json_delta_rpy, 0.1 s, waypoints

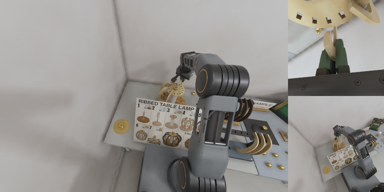R 617 5 208, 23 -14 -96, 52 85 -1, 4. Base. Camera 15 179 737, 61 10 -79, 17 -99 0

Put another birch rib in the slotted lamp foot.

{"arm": {"position": {"x": 0.5, "y": -0.4, "z": -13.9}, "rotation": {"roll": 0.1, "pitch": -0.2, "yaw": 0.0}, "grip": 0.00}}
